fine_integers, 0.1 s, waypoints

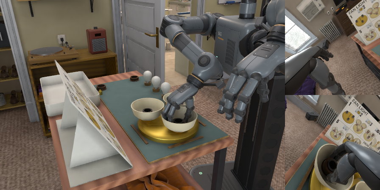R 415 284 73, 5 2 -100, 98 21 5, 47, tips 10 16 123, 26 79 125, 6 80 125, -13 40 60. L 351 572 277, 0 0 -100, -94 -35 1, 96, tips 17 13 122, 29 -106 123, 6 -107 125, -18 -107 121. Camera 630 1012 518, -11 -90 -41, -99 13 -3
41513,28385,7343,19540,24235,688,4709,969,1597,12293,2646,7891,12460,560,8022,12471,-1323,4015,6045,35128,57213,27681,25792,-17836,-9,9600,1694,1266,12196,2906,-10600,12348,560,-10693,12458,-1799,-10699,12101

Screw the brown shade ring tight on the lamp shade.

41609,28280,7348,18698,24909,698,5363,1069,1197,12293,2646,8291,12460,560,8522,12471,-1316,4010,6060,35141,57138,27735,25820,-17845,-66,9600,1694,1266,12196,2906,-10600,12348,560,-10693,12458,-1799,-10699,12101
